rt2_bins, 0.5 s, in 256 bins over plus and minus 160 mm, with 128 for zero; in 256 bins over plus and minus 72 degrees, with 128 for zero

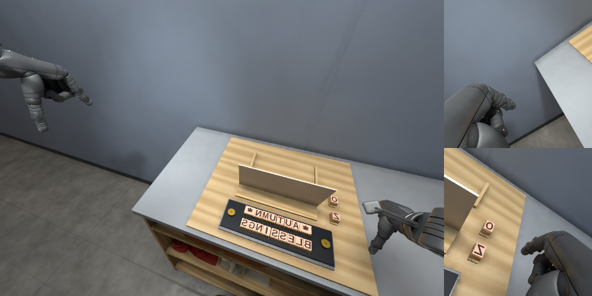R 332 -366 1002, 0 0 -100, 92 -39 0, 71, tips 15 -12 123, 15 105 124, 6 44 74, -10 40 66, -21 39 59. L 386 400 1274, 0 0 -100, -98 17 0, 70, tips 15 13 123, 15 -101 125, 7 -43 74, -10 -40 66, -22 -40 59. Base. Head 7 42. Camera 72 10 1489, 73 9 -67, 12 -99 0

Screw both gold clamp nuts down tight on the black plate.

0 129 129 127 128 128 128 66 128 128 128 128 128 128 128 128 128 128 128 128 128 128 128 128 128 128 128 128 128 69 128 128 128 128 128 128 128 128 128 128 128 128 128 128 128 128 128 128 128 128
